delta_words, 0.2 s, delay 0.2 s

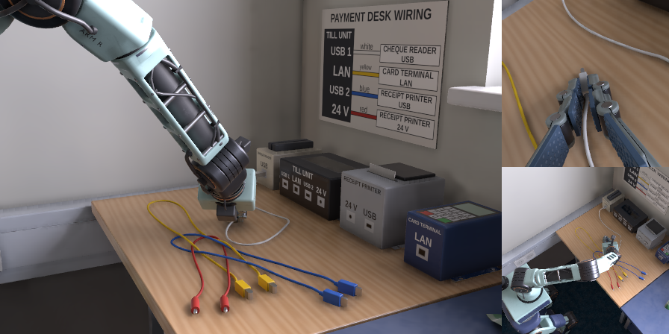R -33 350 1016, 5 57 82, 100 1 -7, 9. Camera 372, 0 24 97, 100 0 0

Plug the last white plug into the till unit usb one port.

R right 1 up 31 away 2 cw 7 tipleft 10 close 8
